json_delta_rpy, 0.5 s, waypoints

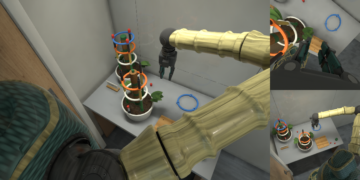R 681 -210 387, 0 0 -100, 0 -100 0, 34. Base. Camera 37 -346 1051, 56 30 -77, 37 -93 -10

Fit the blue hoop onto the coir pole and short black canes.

{"arm": {"position": {"x": 86.9, "y": -120.6, "z": -130.6}, "rotation": {"roll": -0.4, "pitch": -0.2, "yaw": 9.7}}}
